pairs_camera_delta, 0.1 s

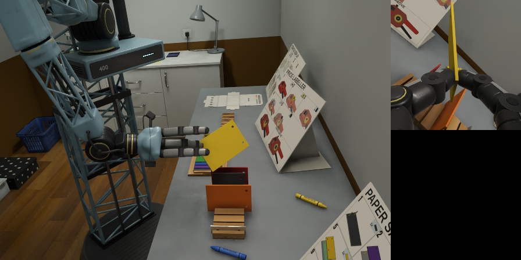R 1 48 1005, 98 3 20, 20 -18 -96, 0, tips 0 -11 175, 30 95 176, 0 9 177, -30 95 176. Camera 704, -9 -89 -44

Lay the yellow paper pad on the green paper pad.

position x=-1 y=-11 z=+35 rotation rx=-8.6 ry=-4.0 rz=-9.4 thumb thumb_x=+0 thumb_y=+22 thumb_z=-12 index index_x=+0 index_y=+0 index_z=+0 middle middle_x=+0 middle_y=-35 middle_z=-22 ring ring_x=+0 ring_y=+0 ring_z=+0
